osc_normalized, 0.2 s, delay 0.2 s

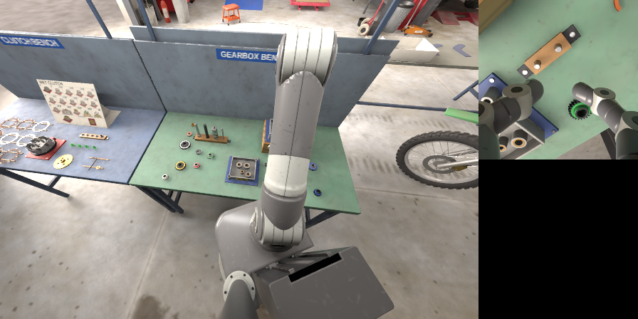R 408 -243 114, -8 -2 -100, -92 -38 8, 31, tips 0 -28 176, 30 125 157, 0 26 178, -30 125 157. Base. Head -19 58. Camera 5 134 891, 51 -17 -84, -33 -95 0

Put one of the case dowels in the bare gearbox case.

[0.000, -0.019, -0.084, -0.002, -0.002, -0.052, 0.59, 0.000, 0.000, 0.000, 0.000, 0.000, 0.000, 0.000, 0.000, 0.000, 0.000, 0.000, 0.000, 0.000, 0.000, 0.000, 0.000, 0.000]
